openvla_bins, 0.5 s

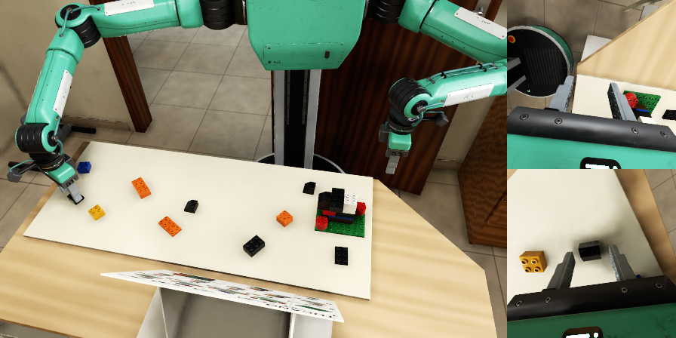R -521 67 1109, 5 68 73, -80 -41 44, 52. L 366 -21 1042, 5 68 73, -21 72 -66, 52. Base. Camera 877, -5 -68 -73

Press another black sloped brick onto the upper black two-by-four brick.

129 128 128 127 128 128 121 128 128 128 128 128 128 120 128 128 128
